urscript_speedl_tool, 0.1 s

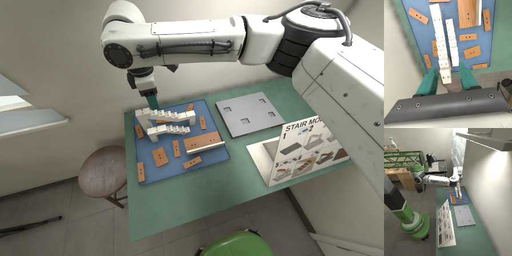R -137 363 322, 0 100 0, 29 0 -96, 48. Base. Head -17 60. Camera 610, 0 87 50, 100 0 0

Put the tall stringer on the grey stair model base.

speedl(in_tool([-0.011, -0.038, 0.115, 0.00, 0.00, 0.00]), a=5)
rq_move(123)
set_base([0.000, 0.000, 0.00])
set_head([0.00, 0.00])
